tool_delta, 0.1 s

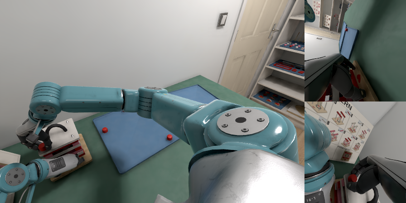R -370 417 303, 1 100 1, -99 1 15, 26, tips 16 27 124, 24 67 125, 6 67 125. L -313 536 298, -28 86 43, -82 2 -58, 45, tips 11 -6 124, 13 -88 125, 6 -43 73. Base. Head -59 37. Camera 560, 0 60 80, 100 0 0

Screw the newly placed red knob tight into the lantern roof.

R498502501500501448501t500500500i500500500m500501500 L506503508499502500501t505500500i502501500m500500499 B500500500 E501500
